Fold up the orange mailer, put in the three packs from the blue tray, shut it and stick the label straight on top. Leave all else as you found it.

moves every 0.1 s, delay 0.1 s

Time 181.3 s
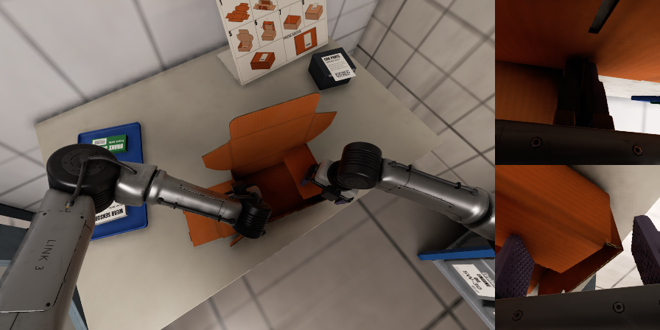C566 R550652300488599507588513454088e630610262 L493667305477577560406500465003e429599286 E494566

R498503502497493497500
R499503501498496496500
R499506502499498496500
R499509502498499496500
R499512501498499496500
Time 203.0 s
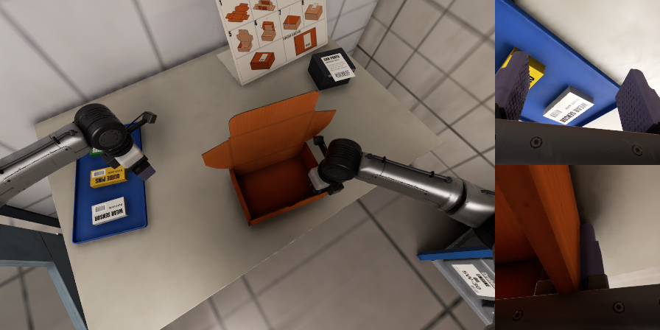C566 R554666306500600500594500535009e625610267 L424649318501600499568499427082e374589255 E494566

L451508535500529501500
L453511533500526500500
L457513530501521500500
L465515523501515501500
L474514517500510501500
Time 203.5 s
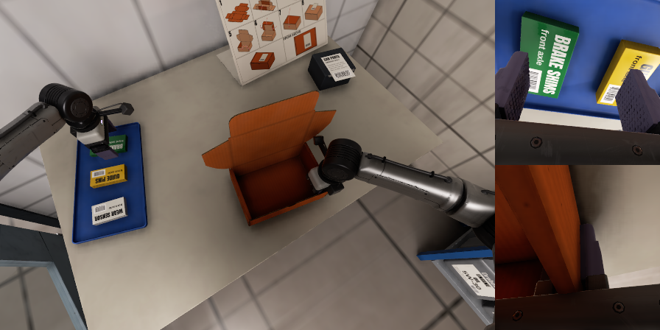C566 R554666306500600500594500535009e625610267 L397654337501600499525499403082e378589260 E494566

L485510510
L495504504
hold
hold
hold
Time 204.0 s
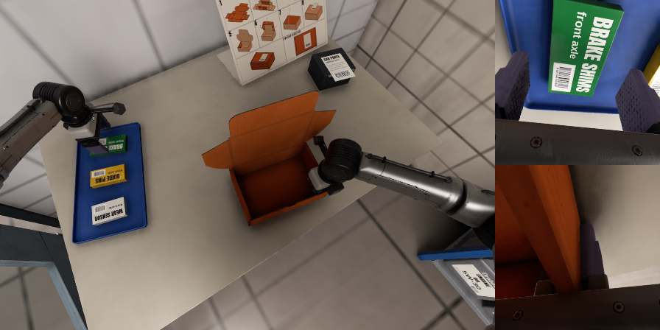C566 R554666306500600500594500535009e625610267 L390658342500600499517499401082e382591264 E494566

hold
L500501498500501500500
hold
L499501499500500500500
hold
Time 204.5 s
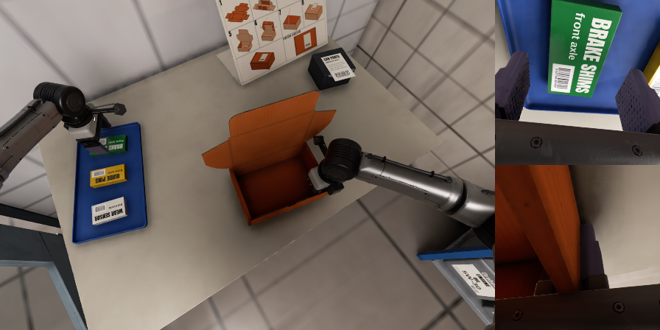C566 R554666306500600500594500535009e625610267 L390658342500600500516500401082e381591263 E494566

hold
R493504509 L500512498
R484501520 L500524498
R478501528 L499526500
R477501530 L499519501
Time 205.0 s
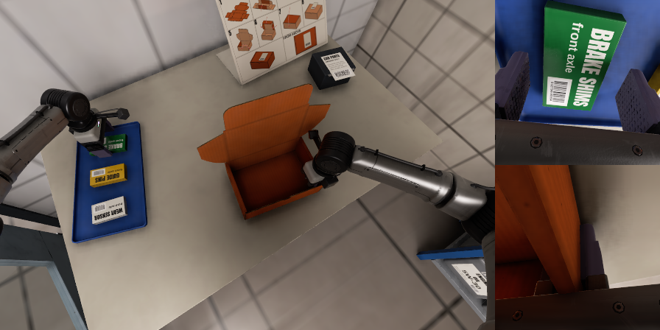C566 R550666312500600500593500535009e622611270 L390665342500600499516499401082e383594264 E494566

R480501527 L500511500
R483501521
R490500512
hold
R500501501
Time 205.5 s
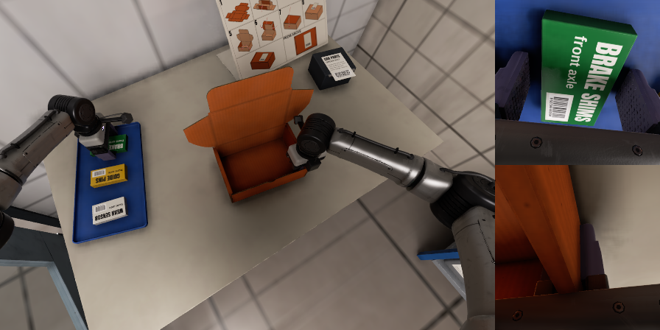C566 R542666323500600499594500535009e610613279 L390669342500600500516500401082e385597265 E494566

L500500500500499500460
L500500500500499500460
L500500500500500500460
hold
hold
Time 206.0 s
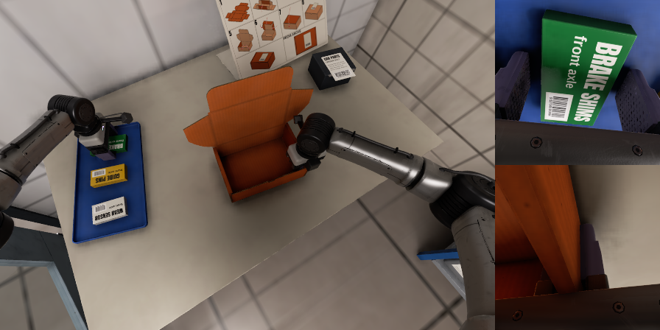C566 R542666323500600499594500535009e610613279 L390669342500600500517500401077e385597265 E494566

L500501500500500500460
L500500500500500500460
L500500500500500500490
L500500500500500500490
L500500500500500500490
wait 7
L500500501
hold
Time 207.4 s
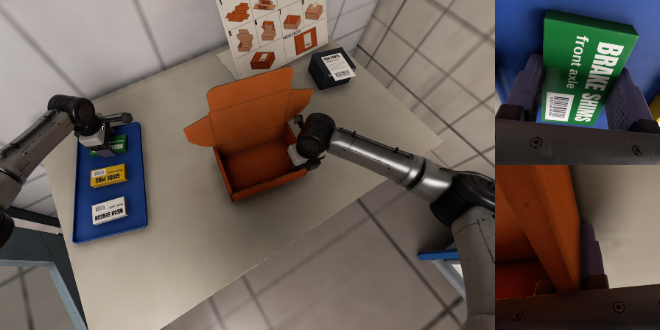C566 R542666323500600500594500535009e610613279 L390669342500600499517500401057e385597265 E494566

hold
hold
R500506500 L502480498e491486497
R500510500500500500521 L506461496500498500500
R500513500 L519457488500488500500
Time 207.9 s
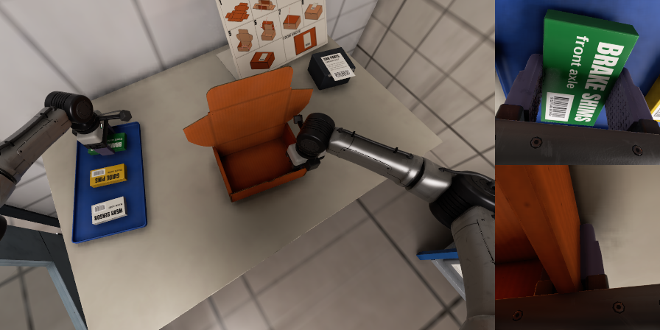C566 R542666323500600499594500535009e610613279 L391663342500600500517500401057e384595265 E494566

R500516499 L536468477500476500500
L547479470500468500500
L551487468499464499500
L552491467499462499500e495500494
R500512498e499501501 L552492467499461500500e499501499
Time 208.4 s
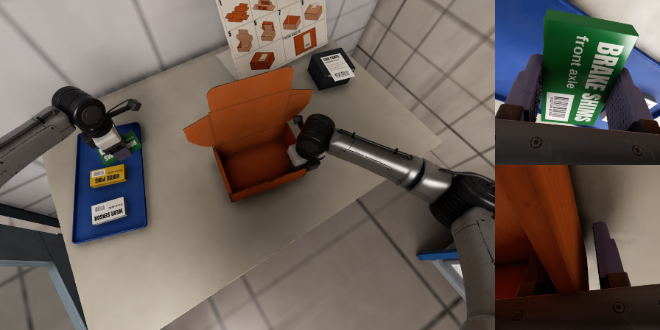C566 R542666323500600501594500535030e610613278 L413650328500600500564500423057e375589258 E494566

R500497498 L552492467500462500500e503505502
R500477499 L554492466500462499500e506506505
R500455500 L555491467500462499500
R503445503501500501526 L555492470499462499500
R512447511506497504500 L558493477499463499500
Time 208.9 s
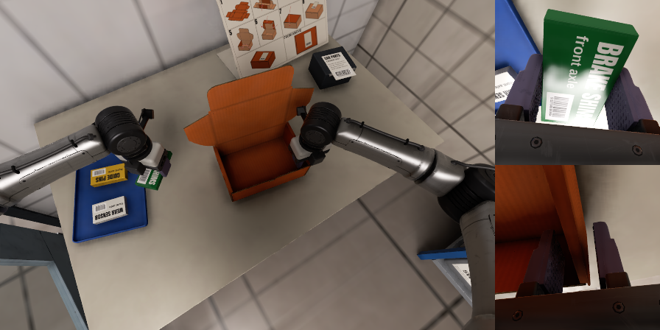C566 R542653323500600500594500535030e612608281 L442645311500600500599500484057e377591259 E494566

R521454519512493507500 L560494484500467500500
R531463527518490511500 L562496497500478500500
R534469534522488514500 L562498509500489499500e548508533
R528478543523487515500 L560498518500494499500e552504532
R518485549523487515500 L557498523500495500500e554501529
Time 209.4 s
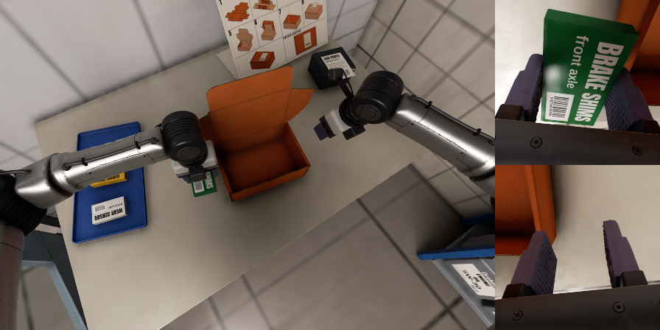C566 R555632337479594527586504551051e626598274 L475643308500600500596500527057e396597274 E494566

R510491548522489513500 L553499525500495500500e553500524
R506495543520491511500 L548501523500495500500
R503498533515493509500 L536508516501496500500
R501500523510495507500 L522515510
R500501512506497504500 L508512504
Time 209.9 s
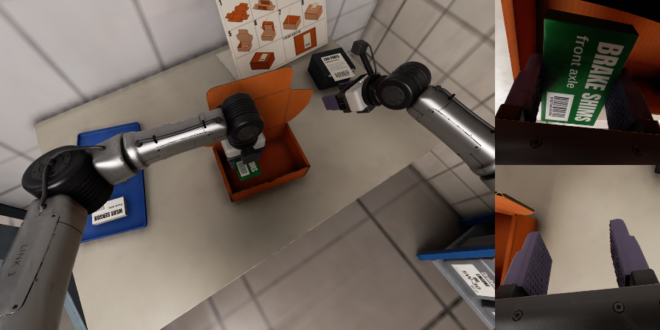C566 R560628359455574550575501567056e629599269 L500645319500600500594500535057e424598285 E494566

L501504501
hold
hold
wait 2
R499500500
R498500500
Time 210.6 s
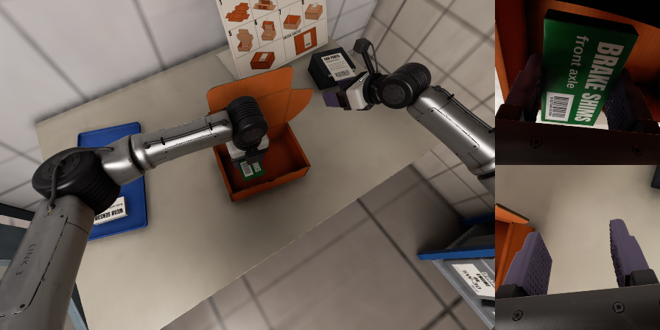C566 R560628361452571552573500568056e629600270 L501647319500600500594500535057e426600285 E494566

hold
hold
hold
L500518502
L500536503
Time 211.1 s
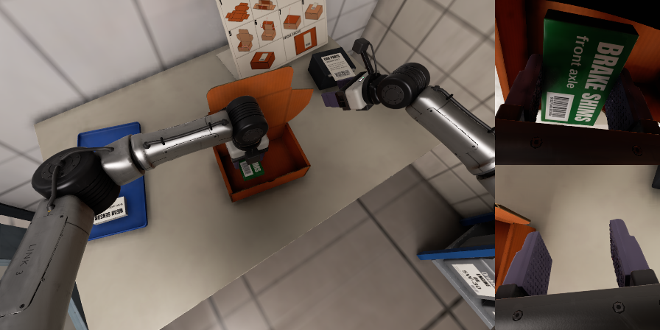C566 R560628361452571552573500568056e628600270 L501647320500600500594500535057e426600285 E494566

L500542501
L500538500
L499530500e503511496
R500500501 L499521500500500500517
L500510500
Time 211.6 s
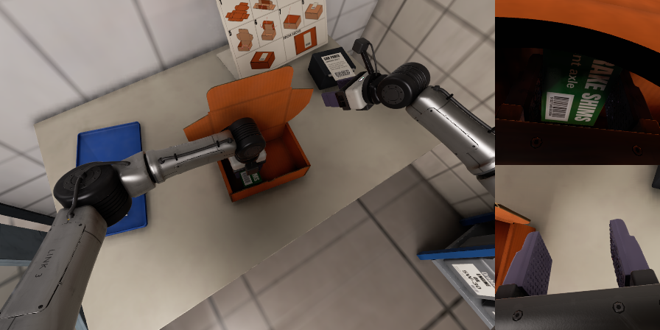C566 R560628361452571552573500568056e628600270 L501667320500600500594500535057e429608282 E494566

hold
hold
hold
hold
L500497500
L500480500
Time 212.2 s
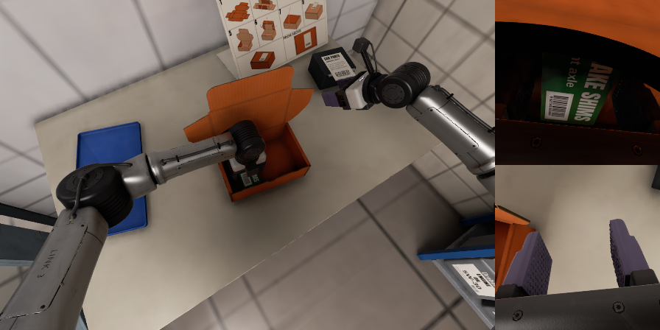C566 R560628361452571552573500568056e628600270 L501668320500600500594500535074e429609282 E494566

L499461500
L497448500
L492446497e486474507
L474462488500504500500e469480499
L455481480500508500500e451489488
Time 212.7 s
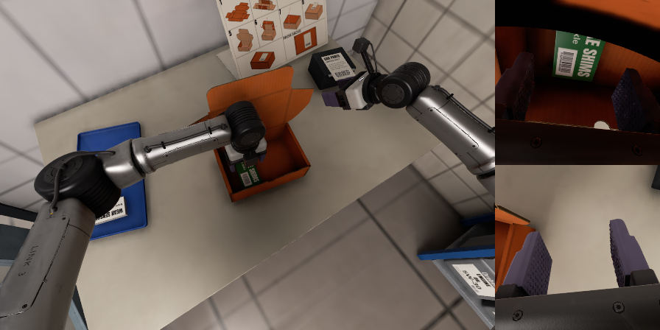C566 R560628361452571552573500568056e628600270 L499648319500600500594500535074e425600285 E494566

L445494474499510500500e444495480
L443499474499510500500e444496475
L443501477499510500500
L442502480499512500500
L441505487499520500500
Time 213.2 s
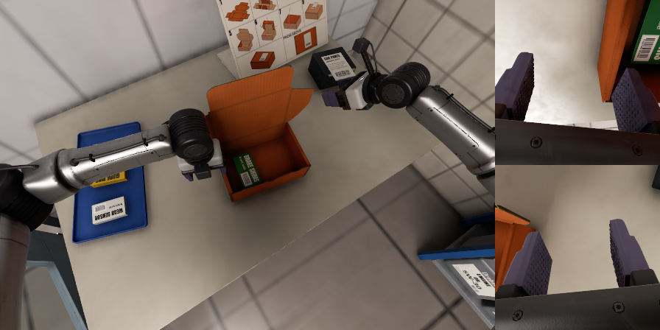C566 R560628361452571552573500568056e628600270 L471642307501600500598499518074e396596274 E494566

L440507495500529500500
L441508503500537500500
L443510508500541501500e472484474
L443511512500543501500e477487476
L444510514500544500500e481490478
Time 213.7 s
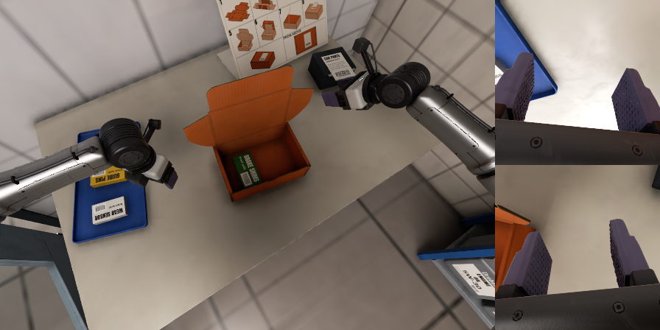C566 R560628361452571552573500568056e628600270 L439646306500600500593500462074e375590257 E494566

L444511513500544500500
L444511513500542501500
L447514512500535501500
L451515510500527500500
L461515507500517500500
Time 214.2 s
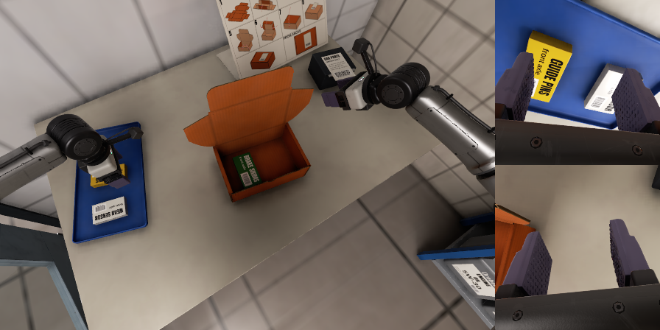C566 R560628361452571552573500568056e628600270 L409653313500600499540499408074e367587246 E494566

L471513505501509500500
L485507503501504501500
L495502501
hold
L501500500500500500500
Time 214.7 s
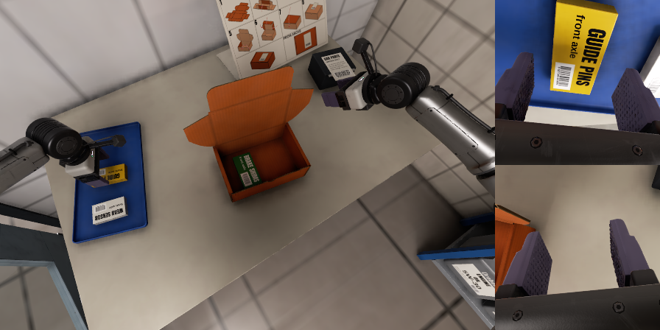C566 R560628361452571552573500568056e628600270 L396658315500600500523500403074e365588244 E494566

L501502500
L501512501
L501523501
L502525500e505508505
L500520500e504505504
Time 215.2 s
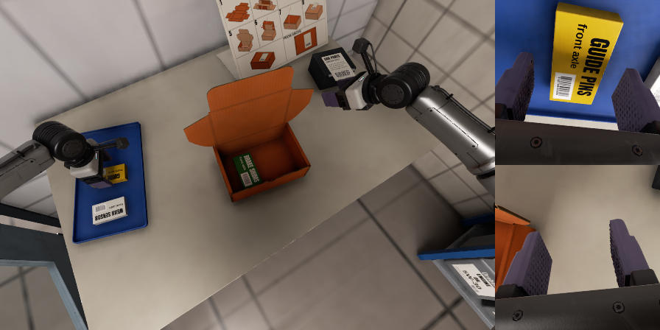C566 R560628361452571552573500568056e628600270 L396663316500600500523500403074e367590245 E494566

L500510500
L500503500
L500500500
L500500500500500500460
L500500500500500500460
L500500500500500500460
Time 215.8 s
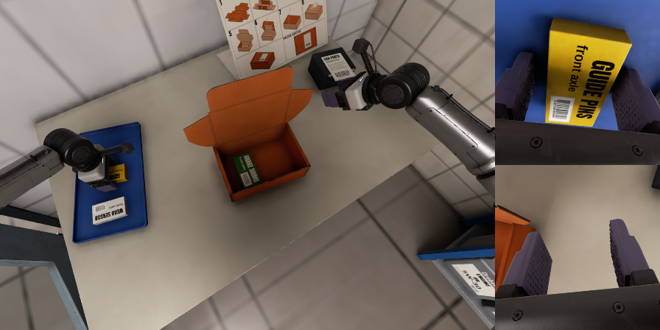C566 R560628361452571552573500568056e628600270 L396669316500600500523500403074e368592246 E494566

hold
L500500500500500500460
L500500500500500500460
L500500500500500500490
L500500500500500500490
L500500500500500500490
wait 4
L503478499
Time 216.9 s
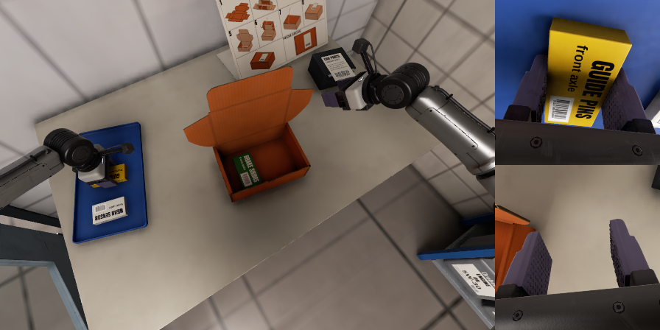C566 R560628361452571552573500568056e628600270 L396669316500600500523500403049e368592246 E494566

L509458498500497500500
L525456495500483500500
L543467490499468500500
L556478488500460500500e507498513
L560486487500457499500e511503517
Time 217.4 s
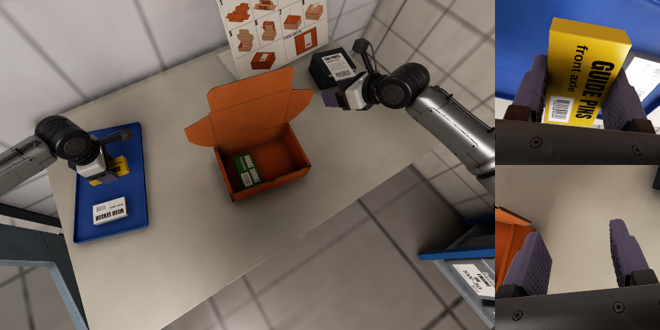C566 R560628361452571552573500568056e628600270 L407652313499600500547500412049e366587245 E494566

R500500500 L560490487500456499500e514505520
L559490486500456500500e518508523
L561490487500455500500e523511526
L563490489500454499500e528513529
L564492495500459499500e535514533
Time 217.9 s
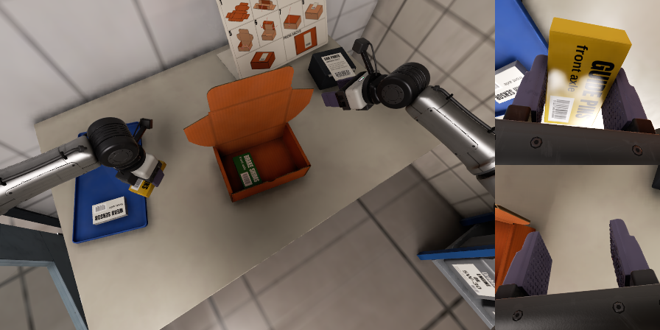C566 R560628361452571552573500568056e628600270 L439646306499600500597501475049e375590257 E494566

L564493502500467499500e543513536
L563495510500479499500e548510536
L562497518500490500500e553507535
L562498523500495500500e556505532
L561499525500496500500e558502528
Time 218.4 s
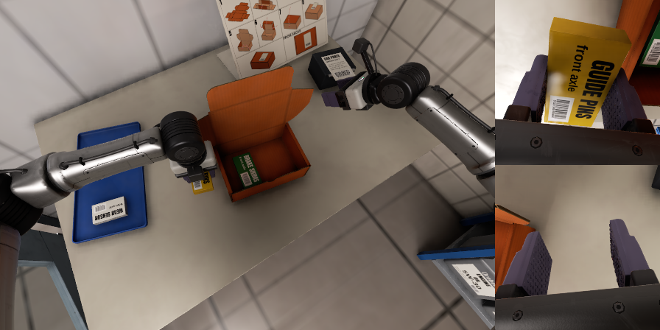C566 R560628361452571552573500568056e628600270 L474643308500600500597500526049e399596276 E494566

L560499525500496500500e561501524
L560499526501497499500e563499520
L558499526501497499500e562497515
L554499524501497500500e559495510
L542506518501497500500e547498504
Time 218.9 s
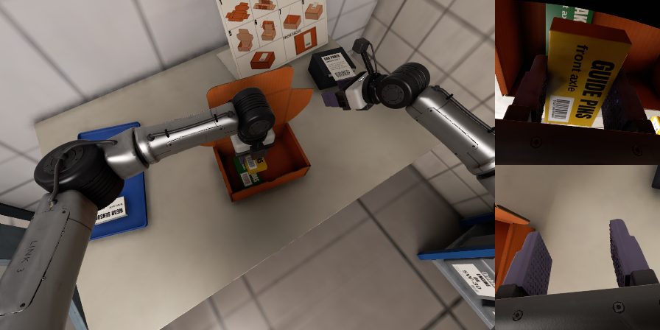C566 R560628361452571552574500568056e628600270 L507643322500600499595500533049e433596288 E494566

L527514512
L512513506
L503506503
hold
hold
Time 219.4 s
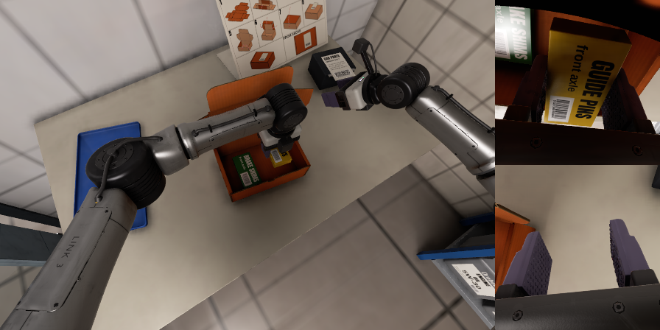C566 R560628361452571552573500568056e628600270 L521647327500600500594500535049e449597289 E494566

L499500500
hold
hold
L499500501
hold
hold
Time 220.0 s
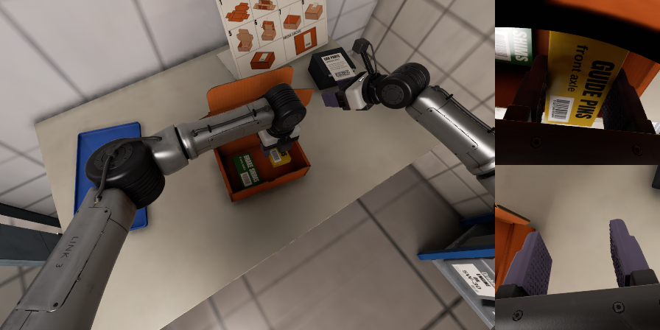C566 R560628361452571552573500568056e628600270 L520647328500600500594500535049e448597288 E494566

hold
L500517500
L500535501
L500542500
L500538500
L500530500
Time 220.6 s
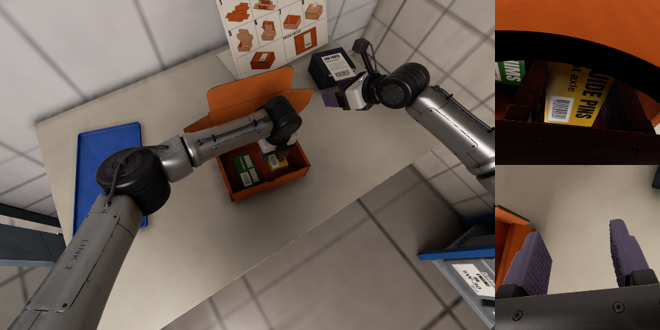C566 R560628361452571552573500568056e628600270 L520659328500600500594500535049e450603286 E494566

L500521500500500499517
L500510500
hold
hold
L500500501
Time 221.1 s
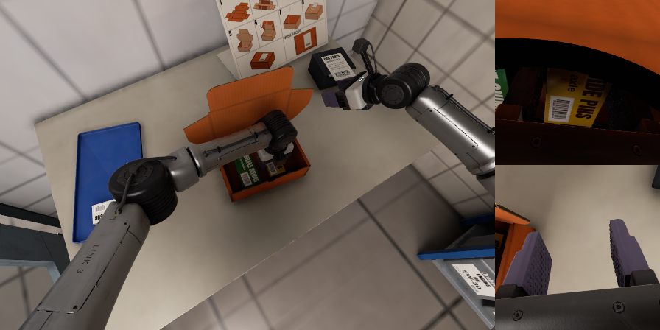C566 R560628361452571552573500568056e628600270 L520669328501600500594499535064e452608284 E494566

hold
L500497500
L500479500e494487506
L499459500
L496446499
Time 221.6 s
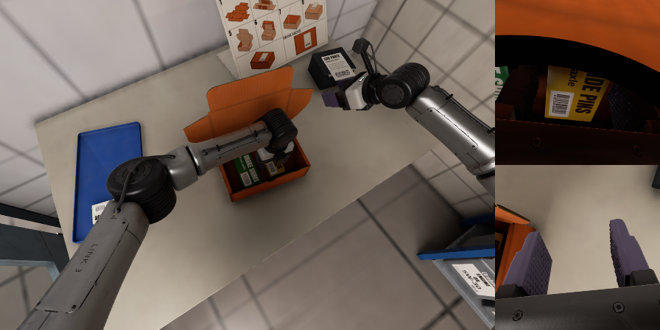C566 R560628361452571552573500568056e628600270 L520665328501600500594499535066e451606285 E494566

L489445495500500501515
L471463487500503501500
L452484479499506500500e443494497
L441496475499506500500e436498491
L440499474499506500500
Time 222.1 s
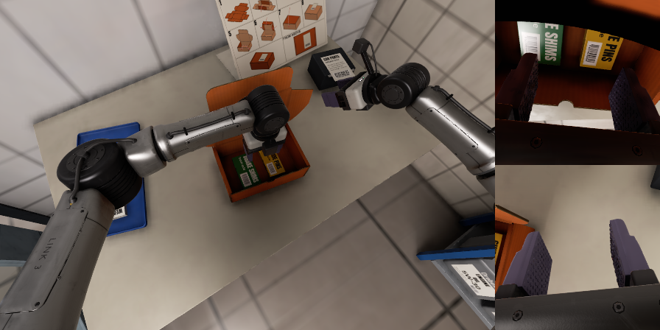C566 R560628361452571552573500568056e628600270 L508644323501600500595499531072e434597288 E494566

L442500474499507500500
L442500474499507500500
L441501474499507501500
L440502475499508501500e445493470
L441504477499512500500e447491466
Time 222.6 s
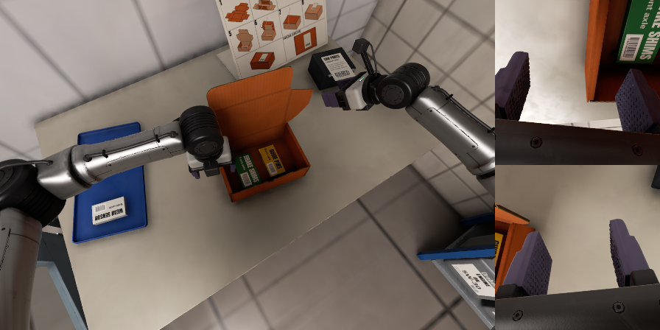C566 R560628361452571552573500568056e628600270 L476643309501600500598499519081e401597277 E494566

L441505479499518500500e451491463
L443508482499530500500e456490462
L445509485500540500500e461488462
L445510487500544500500e465487461
L445512488500544501500e469488461
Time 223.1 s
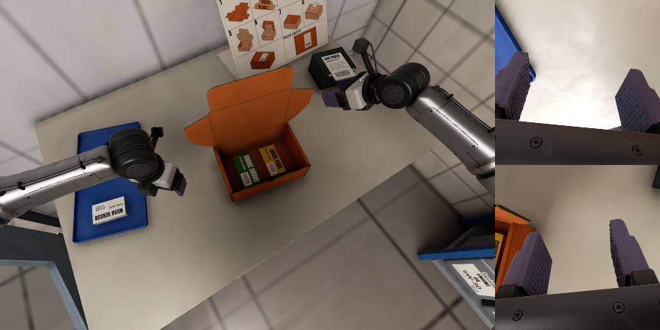C566 R560628361452571552573500568056e628600270 L445646299501600500596499473081e375591257 E494566

L445512488500544501500e473488461
L446512488500544500500e477489462
L448514488500538500500e481490464
L452516489500529501500
L461516490500519501500
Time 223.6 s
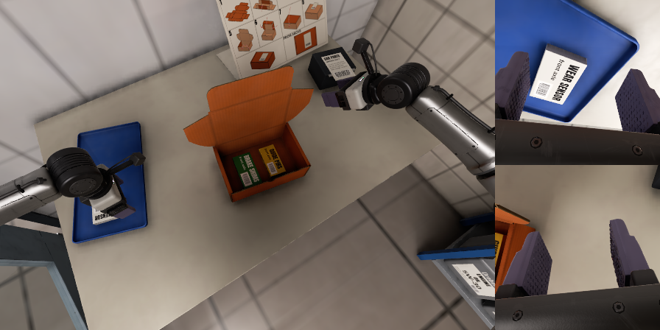C566 R560628361452571552573500568056e628600270 L415653292500600500548500412081e361585235 E494566

L470513492500510500500
L484508495
L495502499
hold
hold
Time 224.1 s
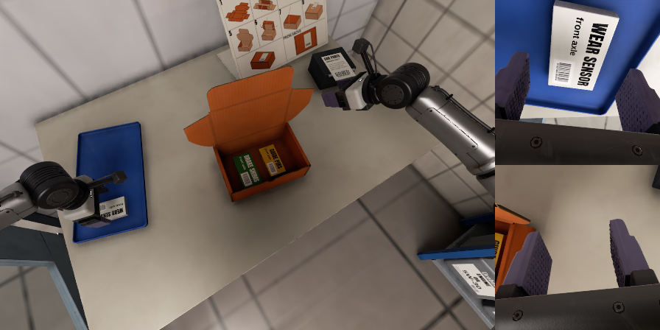C566 R560628361452571552573500568056e628600270 L402658289500600500531500405081e357584227 E494566

L500500500
hold
L501500500
hold
hold
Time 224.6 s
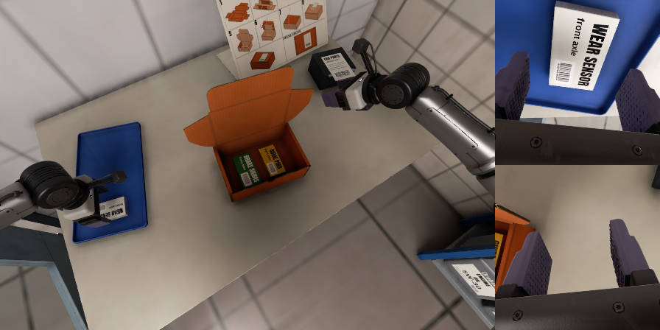C566 R560628361452571552573500568056e628600270 L402658289500600500531500405081e357584227 E494566

hold
L500512500500501500500
L501524500
L501525500
L500520500
L499511500
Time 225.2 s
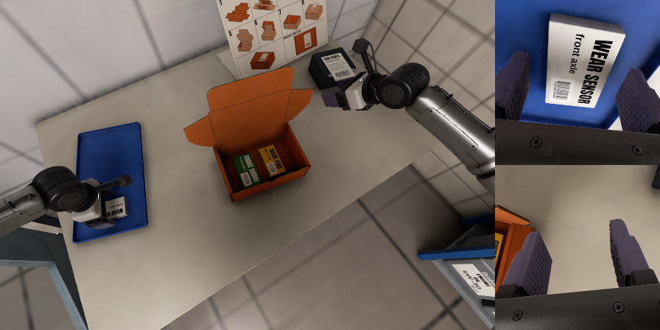C566 R560628361452571552573500568056e628600270 L403666289500600499530500405081e358587229 E494566

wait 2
L500500500500500500460
L500500500500500500460
L500500500500500500460
hold
L500500500500500500460
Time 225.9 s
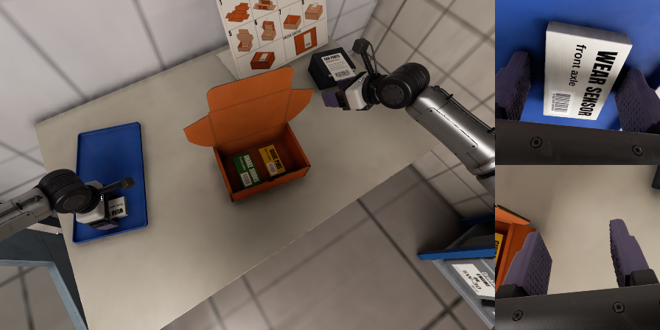C566 R560628361452571552573500568056e628600270 L402669289500600500530500405076e359588229 E494566

L500500500500500500460
L500500500500500500460
L500500500500500500490
L500500500500500500490
L500500500500500500490
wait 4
L502480500
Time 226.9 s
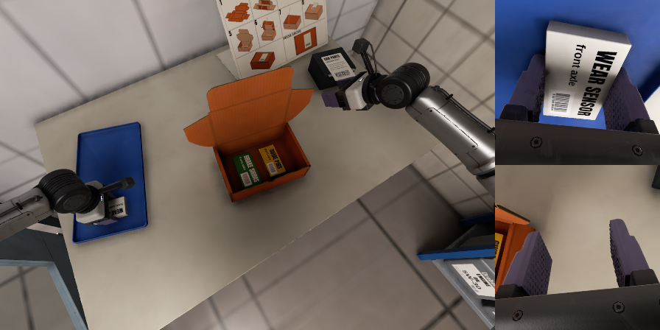C566 R560628361452571552573500568056e628600270 L402669289500600500530500405053e359588229 E494566

L507461502500498500500
L521458506500486500500
L537466509500473500500e507495522
L550477511499463500500
L554486513500458500500
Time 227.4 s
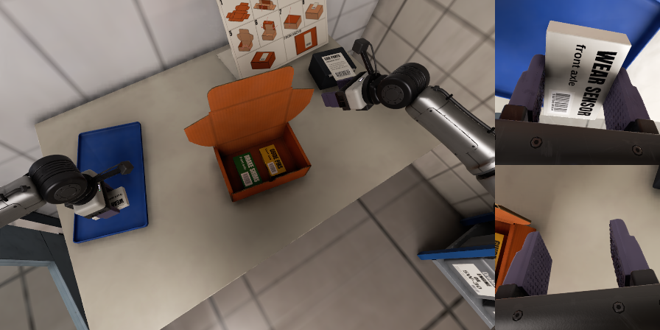C566 R560628361452571552573500568056e628600270 L411653291500600500549500413053e359584232 E494566

L555490513500457500500
L555490512500456499500
L555490513500456499500e530512540
L555491514500457500500e534510541
L555492516500460500500e538510540
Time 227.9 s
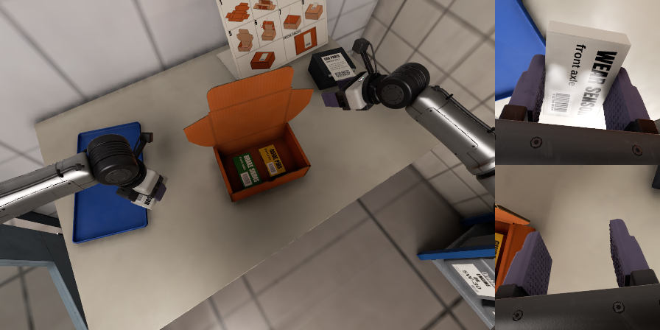C566 R560628361452571552573500568056e628600270 L441646298500600499597500476053e373591254 E494566

L555494517500466500500
L556496520500478500500
L557497522501489500500
L557498524501494499500
L556498525500495499500e553501528
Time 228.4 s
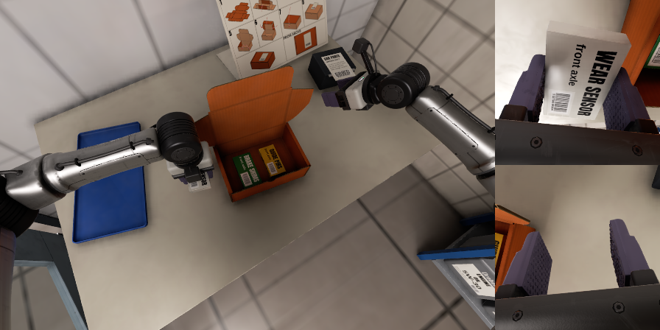C566 R560628361452571552573500568056e628600270 L472643308500600499596500527053e397596275 E494566

L553499524500496500500e552498524
L548501522501496500500
L535508516501497500500
L521515509
L508512504
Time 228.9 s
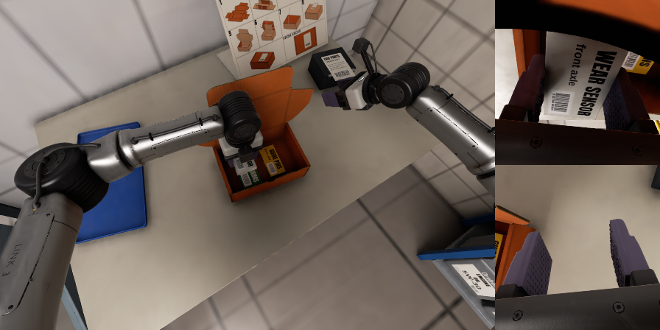C566 R560628361452571552574500568056e628600270 L498644319500600499594500535053e424597286 E494566

hold
hold
hold
L500515499
L500529499
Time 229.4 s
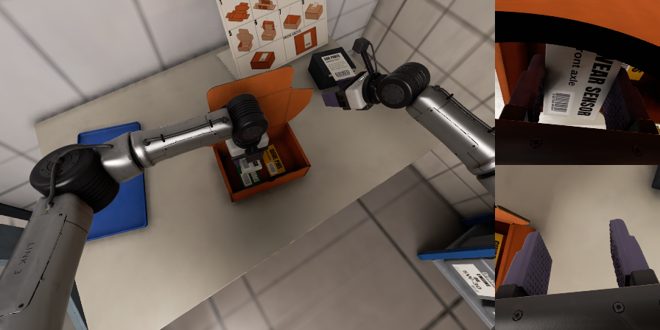C566 R560628361452571552573500568056e628600270 L501647320500600500594500535053e427598286 E494566

L500533499
L500530500
L500524500
L500517500500500499517
L500508500e500501499
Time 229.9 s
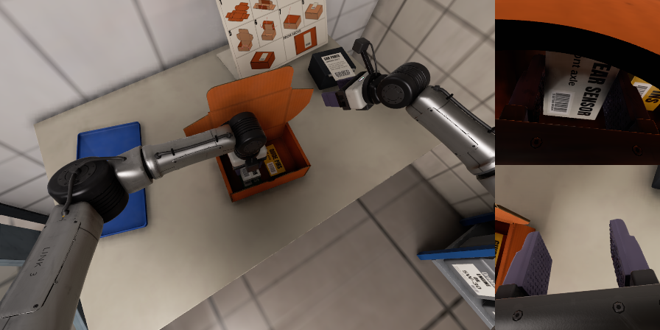C566 R560628361452571552573500568056e628600270 L501662320500600500594500535053e429606283 E494566

L499503500
hold
L500500500
hold
L500497500
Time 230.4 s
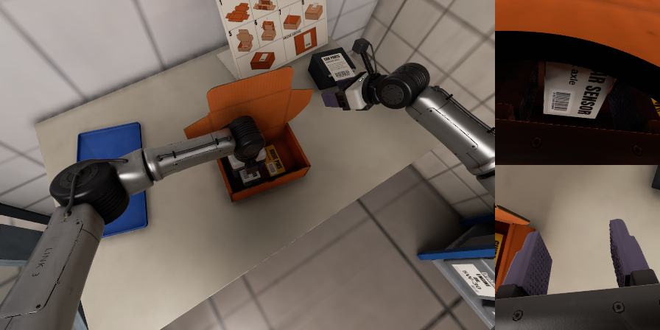C566 R560628361452571552573500568056e628600270 L501665320501600500594499535070e429607283 E494566

L500480500
L499462500
L494450498502500501500
L486449494504501501486e479473505
L471460486508504502500
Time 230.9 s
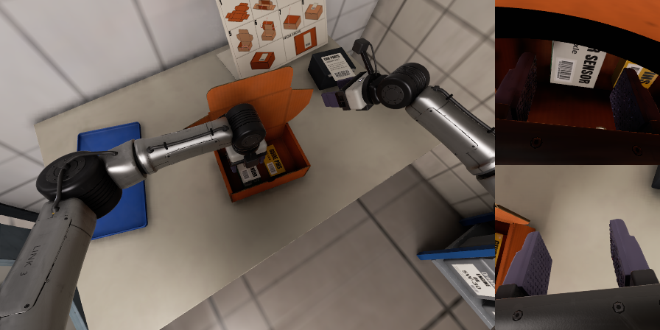C566 R560628361452571552573500568056e628600270 L500650320500600501594499535070e425601285 E494566

L457473479513507503500
L450481475516508503500
L449482476517508503500
L448483481517508503500
L447484489519509503500e445484465
